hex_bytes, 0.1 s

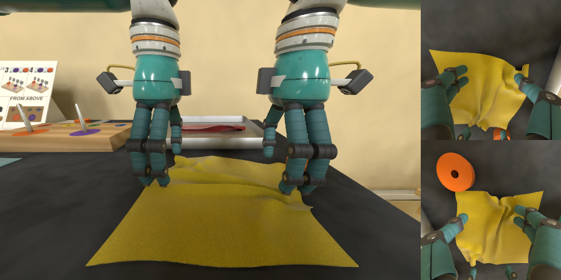R 107 108 192, 0 100 -1, -4 -1 -100, 81, tips 0 -50 145, 12 48 146, -12 49 146. L -71 109 209, -1 100 -2, 6 2 100, 82, tips 0 50 145, 12 -48 147, -12 -48 147. Base. Head 0 20. Camera 154, 0 34 94, 100 0 0

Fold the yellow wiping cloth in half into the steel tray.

8007F87FB8008008005978008008008008008008008008007FE8087F9800800800598800800800800800800800800800800800800800800
